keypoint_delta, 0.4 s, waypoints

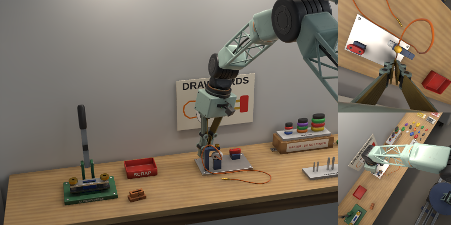R 103 944 1739, -20 98 0, -82 -17 -54, 4. Camera 1846, -1 41 91, 100 3 0

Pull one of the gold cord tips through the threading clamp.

R447514491532501509546509505
